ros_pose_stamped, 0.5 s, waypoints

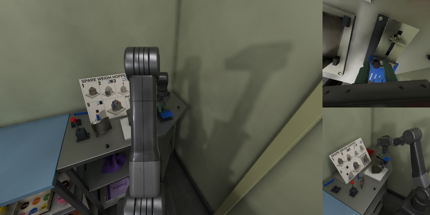R 598 -172 79, 0 0 -100, 57 -82 0, 30. Base. Camera -82 -19 601, 79 -17 -59, -21 -98 0
pose: {position: {x: 0.5981, y: -0.1720, z: 0.0789}, orientation: {x: 0.954, y: 0.300, z: 0.001, w: 0.000}}
gripper: {position: 0.0295}
base: {forward: 0.0000, left: 0.0000, turn_left: 0.000}

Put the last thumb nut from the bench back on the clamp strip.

pose: {position: {x: 0.6047, y: -0.1888, z: 0.0939}, orientation: {x: 0.848, y: 0.529, z: 0.000, w: -0.001}}
gripper: {position: 0.0325}
base: {forward: 0.0001, left: 0.0000, turn_left: 0.000}
